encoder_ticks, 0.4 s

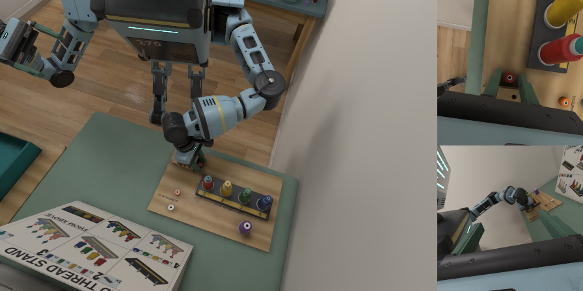R joints 55 33 27 131 -65 87 5, 381 -245 315, 26 96 -11, 89 -28 -36, 110. L joints 114 31 -94 98 -112 101 138, 544 205 24, 13 37 -92, 95 -31 1, 34. Torso joints 357. Base. Camera 860 259 778, -47 1 -88, -9 99 6
2672,2424,2356,3535,1312,3043,2102,110,3345,2401,982,3158,772,3196,3622,34,357,0,0,2048

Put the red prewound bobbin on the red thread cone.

2672,2424,2356,3535,1312,3043,2102,110,3345,2401,983,3157,772,3196,3621,0,357,0,0,2048
